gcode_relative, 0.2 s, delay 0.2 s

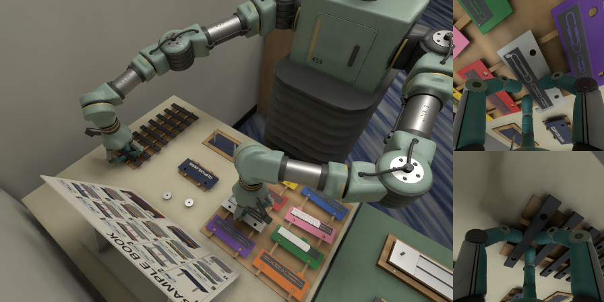R 617 -416 3, -9 0 -100, -99 -5 9, 20, tips 0 -19 132, 14 11 131, -14 11 131. L 508 29 26, -7 -1 -100, 100 6 -7, 26, tips 0 25 133, 15 -11 131, -15 -11 131. Base. Camera 820 204 708, -49 -41 -77, -65 76 1

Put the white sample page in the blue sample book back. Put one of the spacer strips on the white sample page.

T1 G91 G1 X0.0 Y0.0 Z0.0 A0.0 B0.0 C0.0 S5.0
T2 G91 G1 X-23.0 Y-26.3 Z18.6 A0.2 B-1.2 C0.0 S10.1
